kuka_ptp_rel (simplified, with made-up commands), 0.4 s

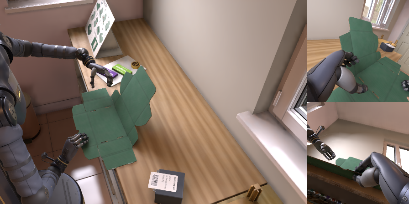R joints 8 31 -85 81 -125 -83 146, 339 -40 822, 86 49 -12, 14 0 99, 0, tips 16 38 124, 21 52 126, 5 54 126, -12 54 121, -27 53 109. L joints 19 53 -31 94 122 -46 -20, 494 186 932, -20 -79 -58, -90 38 -21, 71, tips 14 -4 125, 21 -89 125, 4 -90 125, -12 -90 122, -27 -90 109. Torso joints 737. Base. Camera 281 -1020 1945, 29 67 -69, 93 -37 4

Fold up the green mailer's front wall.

R: PTP_REL {A1 0.00, A2 0.03, A3 0.01, A4 0.07, A5 0.00, A6 0.03, A7 -0.03}
L: PTP_REL {A1 9.71, A2 -5.94, A3 -9.91, A4 1.13, A5 -16.60, A6 -5.96, A7 -7.36}
L: GRIP(70.7)
